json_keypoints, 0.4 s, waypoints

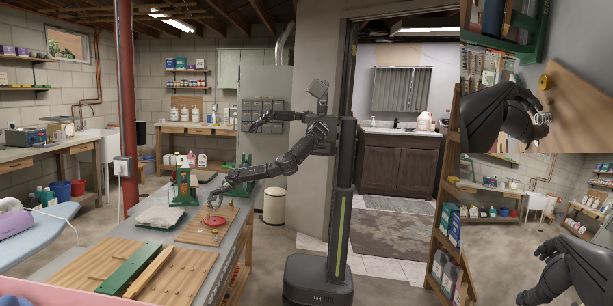R 575 -504 311, 36 30 -88, 74 -67 7, 64, tips 13 1 104, 18 77 106, 3 78 106, -10 78 102, -23 77 91. L 588 495 33, 0 52 -86, -100 -1 0, 21, tips 13 -22 104, 19 -57 105, 6 -55 105, -8 -34 56, -18 -33 50. Base. Camera 112 2060 667, 24 -95 -20, -97 -25 2
{"right": {"points": [531.8, -540.6, 417.5, 543.5, -475.9, 308.6, 605.8, -532.2, 314.3], "thumb": [12.5, 0.7, 104.3], "index": [18.1, 76.9, 105.9], "middle": [3.4, 78.1, 105.6], "ring": [-10.3, 78.0, 102.0], "little": [-22.6, 76.6, 91.1]}, "left": {"points": [588.1, 433.1, 135.3, 566.9, 494.9, 32.6, 608.2, 495.1, 32.5], "thumb": [12.6, -22.2, 104.3], "index": [19.5, -57.2, 105.1], "middle": [5.5, -55.0, 104.9], "ring": [-8.3, -33.7, 55.7], "little": [-17.9, -33.0, 50.1]}, "base": [0.0, 0.0, 0.000]}

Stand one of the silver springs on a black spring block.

{"right": {"points": [531.9, -540.9, 417.3, 543.6, -476.3, 308.4, 605.7, -532.5, 314.2], "thumb": [12.5, 0.8, 104.3], "index": [18.1, 77.0, 105.9], "middle": [3.3, 77.9, 105.6], "ring": [-11.2, 78.0, 102.1], "little": [-23.3, 79.6, 89.7]}, "left": {"points": [588.3, 433.2, 135.7, 573.2, 495.1, 32.9, 602.3, 495.2, 32.9], "thumb": [12.6, -28.8, 104.3], "index": [19.5, -51.8, 105.1], "middle": [5.5, -47.5, 105.2], "ring": [-8.4, -34.1, 55.5], "little": [-17.6, -33.0, 49.2]}, "base": [0.0, -0.1, 0.000]}
